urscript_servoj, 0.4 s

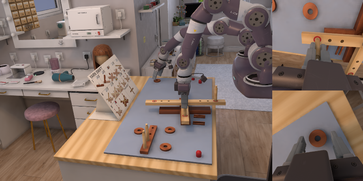R joints 24 74 14 41 2 30 -5, 639 -441 50, 35 -14 -93, -35 -94 1, 66. L joints -2 15 38 106 -1 20 3, 378 176 139, 0 0 -100, 0 -100 0, 14. Torso joints 782. Base. Camera 269 1273 703, 28 -88 -40, -96 -26 -8
servoj([0.4166, 1.2933, 0.2392, 0.7088, 0.0322, 0.5178, -0.0901]) # right
rq_move(77) # right
servoj([-0.0415, 0.2680, 0.6668, 1.8548, -0.0095, 0.3537, 0.0470]) # left
rq_move(218) # left
set_torso([0.782])
set_base([0.000, 0.000, 0.0000])

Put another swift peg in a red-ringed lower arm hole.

servoj([-0.0414, 0.2826, 0.6746, 1.8471, -0.0102, 0.3367, 0.0475]) # left
rq_move(255) # left
set_base([0.000, 0.000, 0.0005])
